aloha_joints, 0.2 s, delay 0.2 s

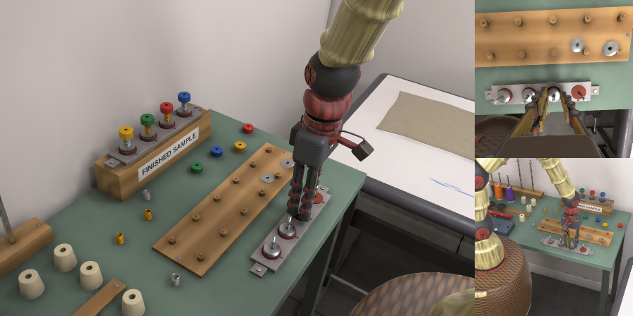R joints 39 8 43 107 0 22 -40, 365 -270 42, 0 0 -100, 3 -100 0, 28. Torso joints 253. Camera 147 349 623, 42 -68 -60, -82 -57 7
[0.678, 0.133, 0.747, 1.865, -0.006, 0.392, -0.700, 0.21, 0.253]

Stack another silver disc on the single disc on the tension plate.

[0.678, 0.141, 0.752, 1.861, -0.007, 0.382, -0.700, 0.17, 0.253]
